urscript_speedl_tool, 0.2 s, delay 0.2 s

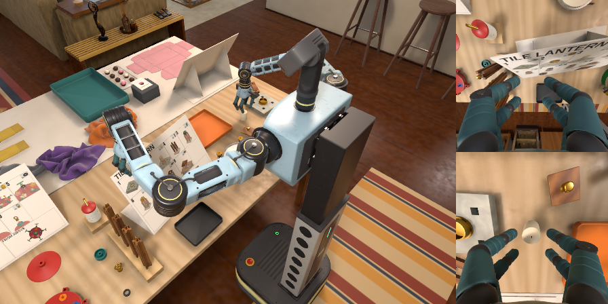R 75 1073 1352, 0 100 0, -67 0 -74, 44, tips 19 -30 130, 19 30 131, -19 30 131, -19 -30 131. L -343 856 749, 0 100 0, 69 0 72, 36, tips 19 26 131, 19 -26 131, -19 -26 131, -19 26 131. Base. Camera 1157, -1 72 69, 100 1 0

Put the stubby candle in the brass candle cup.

speedl(in_tool([0.001, -0.002, 0.097, 0.00, 0.00, 0.00]), a=5) # right
rq_move(183) # right
set_thumb([0.002, 0.011, 0.000]) # right
set_index([0.000, -0.011, 0.000]) # right
set_middle([0.000, -0.011, 0.000]) # right
set_ring([0.000, 0.012, 0.000]) # right
speedl(in_tool([0.000, 0.000, 0.000, 0.00, 0.00, 0.00]), a=5) # left
rq_move(173) # left
set_thumb([0.000, 0.000, 0.000]) # left
set_index([0.000, 0.000, 0.000]) # left
set_middle([0.000, 0.000, 0.000]) # left
set_ring([0.000, 0.000, 0.000]) # left
set_base([0.000, 0.000, 0.00])
